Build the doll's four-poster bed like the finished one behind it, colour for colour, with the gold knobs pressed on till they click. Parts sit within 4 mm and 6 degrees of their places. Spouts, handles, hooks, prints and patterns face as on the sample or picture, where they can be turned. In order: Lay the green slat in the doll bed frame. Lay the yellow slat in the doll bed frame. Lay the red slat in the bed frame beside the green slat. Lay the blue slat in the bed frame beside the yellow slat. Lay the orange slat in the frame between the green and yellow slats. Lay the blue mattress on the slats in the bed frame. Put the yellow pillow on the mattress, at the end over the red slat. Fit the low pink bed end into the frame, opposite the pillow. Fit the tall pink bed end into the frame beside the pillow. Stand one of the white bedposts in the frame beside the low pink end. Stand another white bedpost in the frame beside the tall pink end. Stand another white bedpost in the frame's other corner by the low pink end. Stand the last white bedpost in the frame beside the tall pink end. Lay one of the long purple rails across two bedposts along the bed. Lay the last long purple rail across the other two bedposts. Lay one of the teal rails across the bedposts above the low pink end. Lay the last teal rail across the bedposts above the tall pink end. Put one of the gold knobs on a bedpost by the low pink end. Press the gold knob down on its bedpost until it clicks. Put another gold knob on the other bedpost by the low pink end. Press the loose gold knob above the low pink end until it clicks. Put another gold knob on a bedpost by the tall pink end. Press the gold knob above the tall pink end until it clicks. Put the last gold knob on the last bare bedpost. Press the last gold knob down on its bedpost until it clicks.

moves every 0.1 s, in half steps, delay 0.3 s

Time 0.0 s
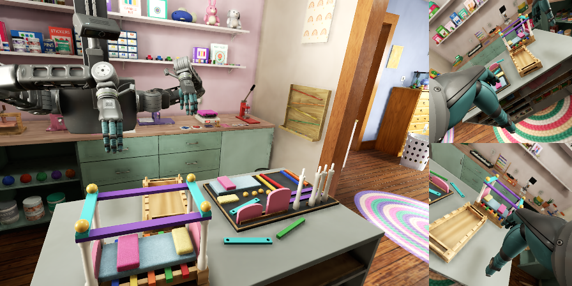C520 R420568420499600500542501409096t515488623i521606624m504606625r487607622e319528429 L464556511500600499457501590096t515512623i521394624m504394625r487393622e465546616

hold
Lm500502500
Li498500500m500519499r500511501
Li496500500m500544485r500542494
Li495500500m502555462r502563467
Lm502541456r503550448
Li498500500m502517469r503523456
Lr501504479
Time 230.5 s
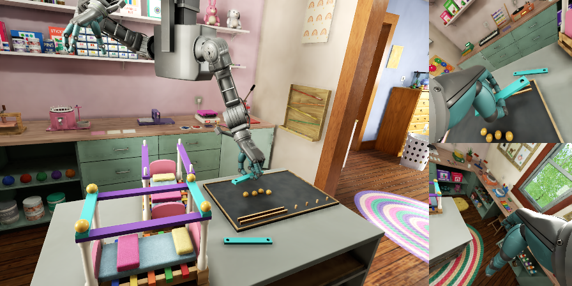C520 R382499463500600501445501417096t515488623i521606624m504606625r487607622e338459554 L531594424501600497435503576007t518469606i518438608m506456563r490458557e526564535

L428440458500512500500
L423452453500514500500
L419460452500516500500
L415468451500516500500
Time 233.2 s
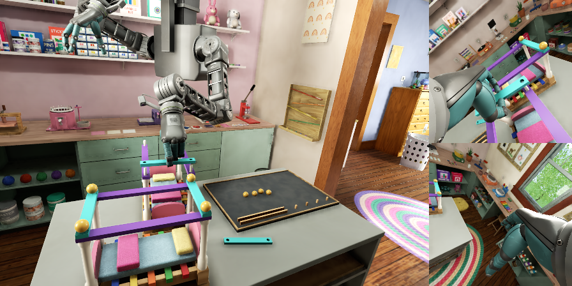C520 R382499463500600501445501417096t515488623i521606624m504606625r487607622e338459554 L469570387501600496471505596008t518469606i518438608m506455563r490457556e503553489

L500506500
L500506500
L500504500
Lt499496498i501506497
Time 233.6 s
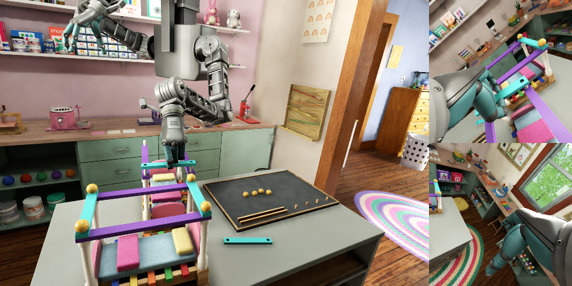C520 R382499463500600501445501417096t515488623i521606624m504606625r487607622e338459554 L469572388501600496472504596008t518469606i518438608m506455563r490457556e503554490

hold
hold
L500502500
L500506500
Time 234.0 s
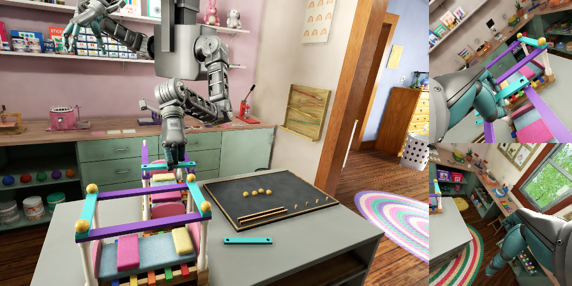C520 R382499463500600501445501417096t515488623i521606624m504606625r487607622e338459554 L469573388501600496472504596007t518469606i518438608m506455563r490457556e503554490

L498510500
L498512500
L500510500
L500510500
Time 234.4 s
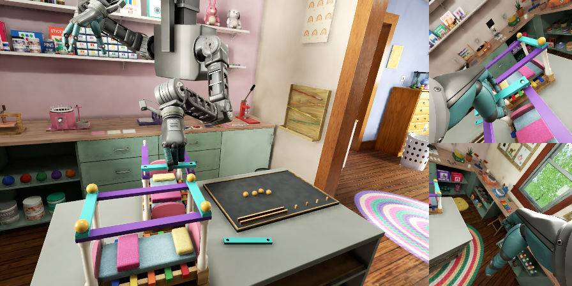C520 R382499463500600501445501417096t515488623i521606624m504606625r487607622e338459554 L469573388501600496472504596007t518469606i518438608m506455563r490457556e503554491

L500510500
L500510500
L500508500500500502500
hold
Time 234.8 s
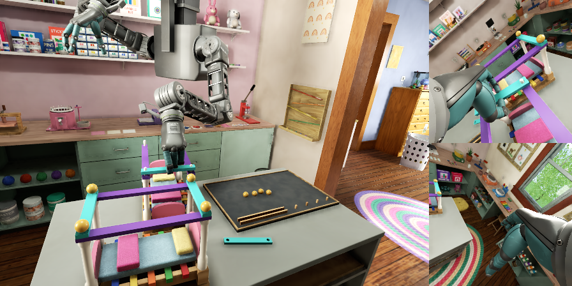C520 R382499463500600501445501417096t515488623i521606624m504606625r487607622e338459554 L469576388501600496472504596007t518469606i518438608m506455563r490457556e503554491

hold
Lt500498499i501503498
L500500500t501500500i500501500
Lt500502500i500498500
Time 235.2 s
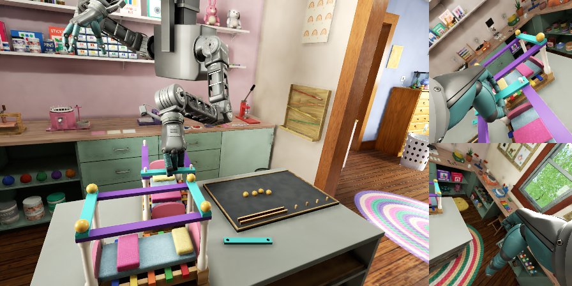C520 R382499463500600501445501417096t515488623i521606624m504606625r487607622e338459554 L469577388500600496472504596008t518469606i518438608m506455563r490457556e503555492

L500496500t499505501i499496500
L500480500t499508501i499492499m500501503r500501502
L502462499t500503500i500497500m500501505r500502505
L511448496i500498500m500500506r500502506
L523446497502502499500m500500506r500502506
L542464496504504499500m500500505r500501505e528484486
L563488494506506501500m500501504
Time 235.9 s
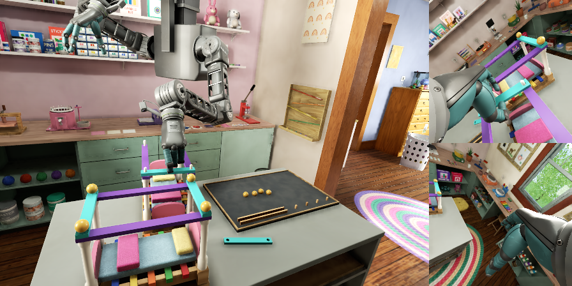C520 R382499463500600501445501417096t515488623i521606624m504606625r487607622e338459554 L469573388501600496472504596017t517476607i517431608m506456566r490458558e503554490

L580514492508508502500m500501503
L589532490510508500500r500500501
L594544491508508500500
L594550491508508502500
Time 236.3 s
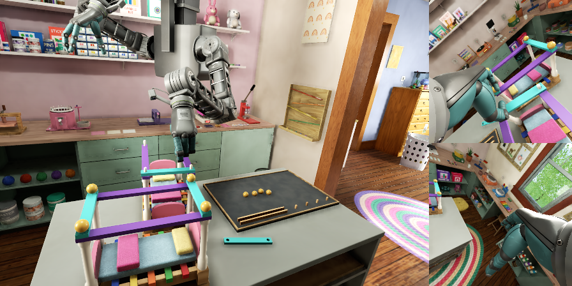C520 R382499463500600501445501417096t515488623i521606624m504606625r487607622e338459554 L478565387500600498475502597015t517474607i517432608m506456573r490460565e509551488

L593556491508508502500
L589556490508508502500
L586562492508508502500
L582568493506508501500
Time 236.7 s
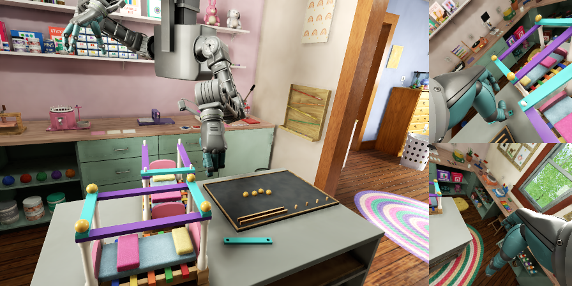C520 R382499463500600501445501417096t515488623i521606624m504606625r487607622e338459554 L498574385500600505481495598015t517474607i517432608m506457574r490460566e518550491

L572578492506506501500
L559586493506506501500
L542592496
L530594497500502500500
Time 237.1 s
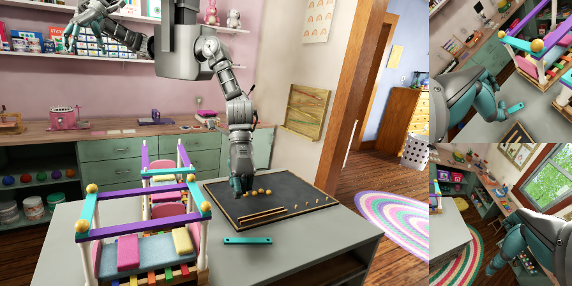C520 R382499463500600501445501417096t515488623i521606624m504606625r487607622e338459554 L517588384499599511487489599015t517474607i517432608m506457574r490460566e524548492

L516586500
L507570497500500498500
L502550499
L500532500
